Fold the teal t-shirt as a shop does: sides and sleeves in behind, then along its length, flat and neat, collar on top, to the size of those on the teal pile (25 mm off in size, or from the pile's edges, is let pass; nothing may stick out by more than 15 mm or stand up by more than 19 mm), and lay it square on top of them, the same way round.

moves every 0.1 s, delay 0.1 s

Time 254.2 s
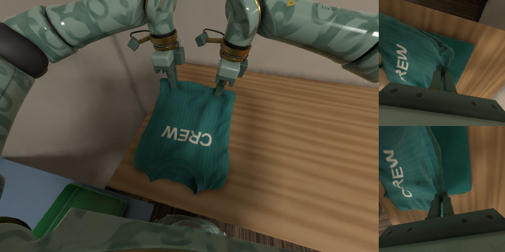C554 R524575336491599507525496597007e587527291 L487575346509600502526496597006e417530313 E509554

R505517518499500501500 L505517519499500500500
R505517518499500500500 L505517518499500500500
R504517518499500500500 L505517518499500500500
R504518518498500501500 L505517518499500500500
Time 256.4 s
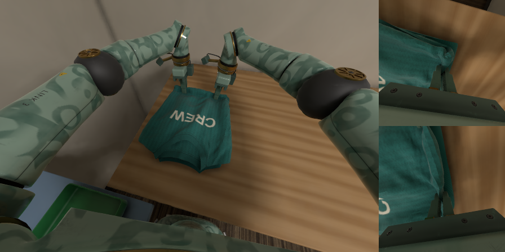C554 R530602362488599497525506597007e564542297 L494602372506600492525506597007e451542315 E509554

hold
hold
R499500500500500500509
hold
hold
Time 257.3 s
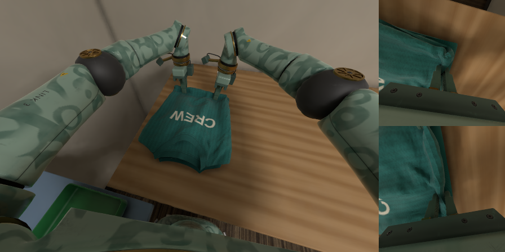C554 R530602362487599497525507597016e564542297 L494602372506600492525506597007e451542315 E509554

R492499501502501506500
R490500501502501507500
R490500502502500508500
R491499502502500508500
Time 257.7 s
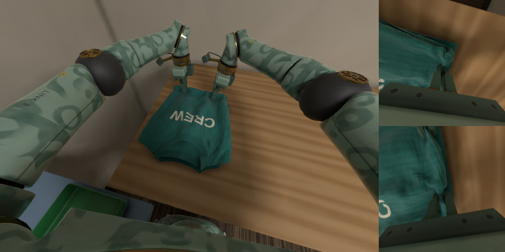C554 R527602363479598499526506596016e566544297 L494602372506600492525506597007e451542315 E509554

R492499502502501507500
R493499501501501505500
R495500500501500504500
R497501500
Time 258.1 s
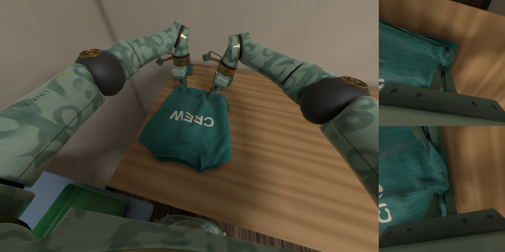C554 R524602364470595502526506596016e568546296 L494602372506600492525506597007e451542315 E509554

R500502500
hold
hold
R499500499500500500492
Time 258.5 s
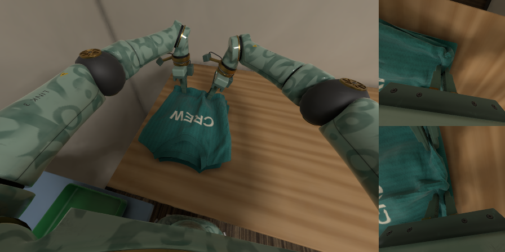C554 R523602364468595502525506597016e569547296 L494602372506600492525506597007e451542315 E509554

R500500499500500500492
R500500500
hold
hold
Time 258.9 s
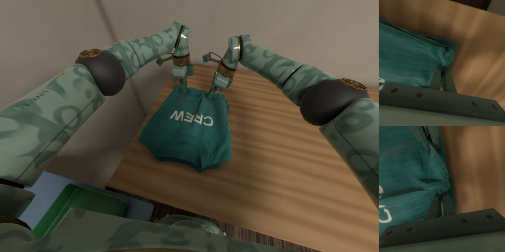C554 R523603364468595502525506597008e569547296 L494602372506600493525506597007e451542315 E509554

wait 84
R502499499
R505498498
R508498497
R509498497
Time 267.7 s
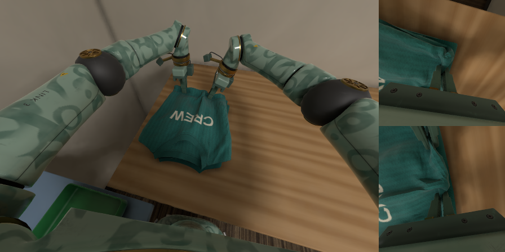C554 R524602364468595502525506597008e570547296 L494602372506600492525506597007e451542315 E509554

R509498497
R508498498500500500516
R505498499
R502496501500500500527
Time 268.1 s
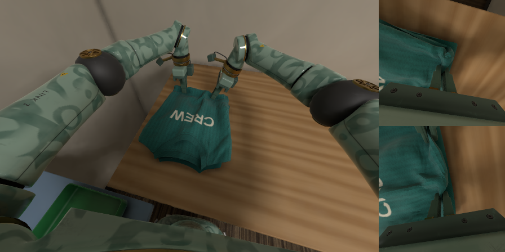C554 R528602363468595502525506597009e574547295 L494602372506600492525506597007e451542315 E509554

R500494503
R500492504
R499492503
R496493502
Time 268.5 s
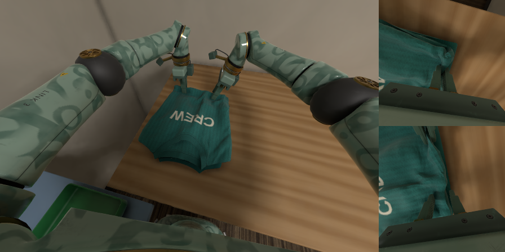C554 R528600364468595502525506597036e573545296 L494602372506600492525506597007e451542315 E509554

R493495502
R490497503
R490500503
R492502502
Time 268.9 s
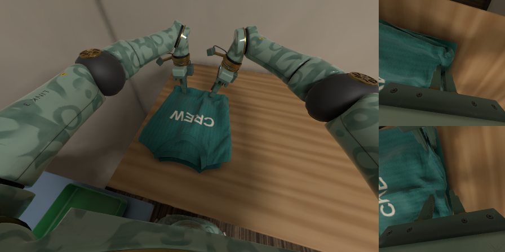C554 R526598365468595502525506597036e569544296 L494602372506600492525506597007e451542315 E509554

R495504500
R498505500
R499504500
hold
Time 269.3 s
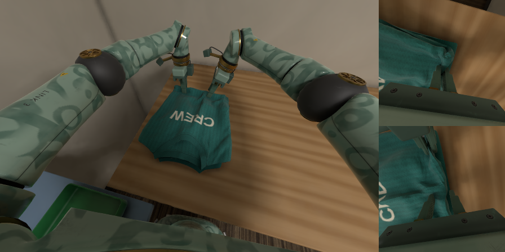C554 R523599366468595502525506597036e566544297 L494602372506600492525506597007e451542315 E509554

hold
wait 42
R500502499
R501506499500501499500
R501507499
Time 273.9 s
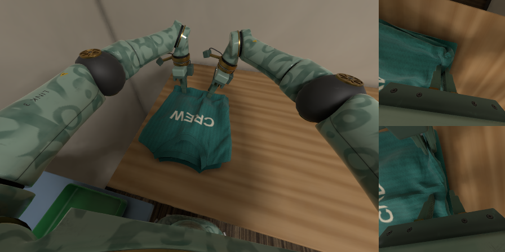C554 R523600366468595502525506597036e565545297 L494602372506600492525506597007e451542315 E509554

R500506500
R500504500
R500503499500500500495
R500501498
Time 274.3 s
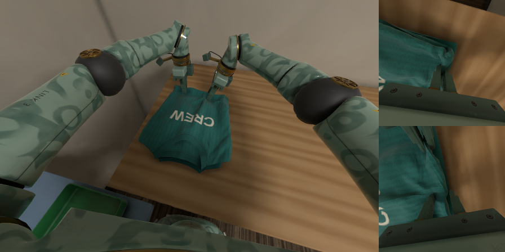C554 R523603366469595503526506596036e565546297 L494602372506600492525506597007e451542315 E509554

R499500498500500500493
R499499498
R499500497500500500493
R500500497
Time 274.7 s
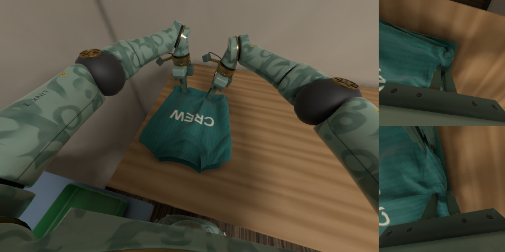C554 R523603365469595502526506596025e566547297 L494602372506600493525506597007e451542315 E509554

R500499497501500500493
hold
R499500498500500500497
hold
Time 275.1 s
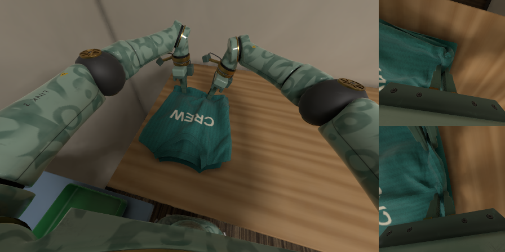C554 R523603364469595503526505596011e568547296 L494602372506600492525506597007e451542315 E509554

hold
R500499499
hold
hold
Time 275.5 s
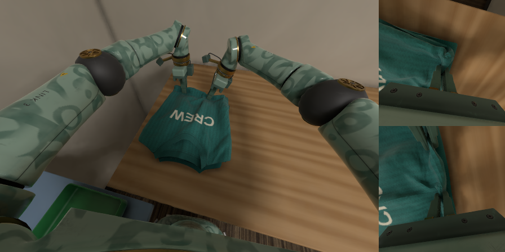C554 R523603364469595503526506596008e568547296 L494602372506600492525506597007e451542315 E509554

R500500499
hold
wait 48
L500498500499500499517
L501495501499500499529
